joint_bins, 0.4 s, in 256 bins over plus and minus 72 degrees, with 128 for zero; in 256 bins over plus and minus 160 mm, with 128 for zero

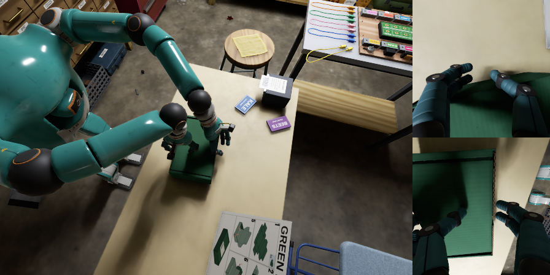R joints 131 37 -103 68 -62 77 49, 587 -36 92, -3 0 -100, -100 -5 3, 52, tips 0 -35 145, 12 34 147, -12 34 146. L joints 125 32 -107 54 -73 48 -50, 736 18 63, 42 -19 -89, -17 -98 13, 31, tips 0 25 146, 12 -23 146, -12 -23 146. Torso joints 386. Base. Camera 738 -274 769, -10 41 -91, 97 24 0

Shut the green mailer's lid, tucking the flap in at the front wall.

132 133 131 133 127 129 121 68 128 134 127 128 121 127 128 122 127 131 135 131 129 131 133 121 93 128 134 128 128 122 127 128 123 128 128 128 128 128
